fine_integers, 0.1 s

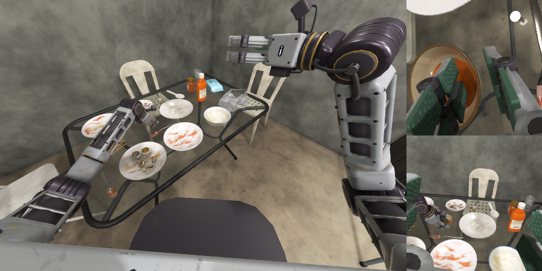R 531 -75 505, 69 70 -18, 67 -72 -21, 112. L 753 365 44, 54 -3 -84, -53 -79 -31, 32. Camera 106 5 617, 69 4 -72, 6 -100 0
53058,-7509,50457,-19466,-5775,-14876,11190,75336,36494,4393,-27207,9384,-8105,3201

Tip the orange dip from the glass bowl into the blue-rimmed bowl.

53075,-7518,50446,-19457,-5774,-14885,11194,75309,36446,4371,-27204,9386,-8102,2
